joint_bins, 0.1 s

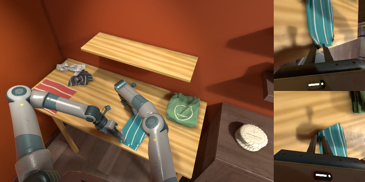R joints 96 -23 -111 39 -82 89 85, 682 163 32, 12 -26 -96, -43 -88 19, 22. L joints 108 58 -121 134 87 -39 75, 472 158 37, 14 -53 -84, 0 -85 53, 28. Torso joints 589. Base. Camera 70 -114 983, 62 26 -74, 41 -91 2

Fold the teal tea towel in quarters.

127 128 131 128 125 130 128 43 129 128 128 128 129 128 128 56 127 128 128 128
